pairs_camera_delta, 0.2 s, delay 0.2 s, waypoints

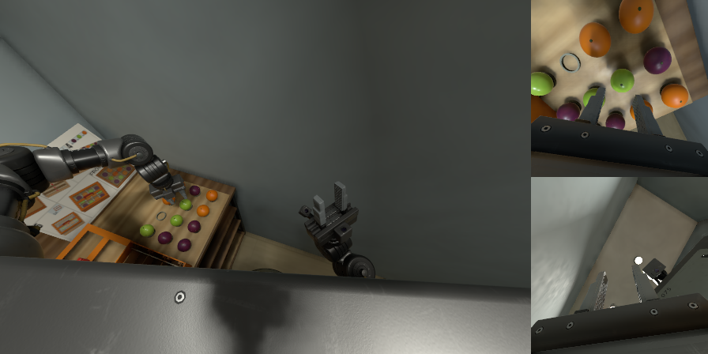R 122 35 337, -29 -68 -67, -84 51 -16, 40. L -370 91 750, 0 57 82, 90 -37 25, 45. Base. Camera 781, 0 -56 -83

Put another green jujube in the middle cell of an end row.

R: position x=-1 y=+0 z=-1 rotation rx=+0.1 ry=+0.1 rz=-0.1 | L: position x=+2 y=-3 z=+6 rotation rx=+0.7 ry=-0.2 rz=+0.4 | base forward=+0 left=+0 turn_left=-0.1
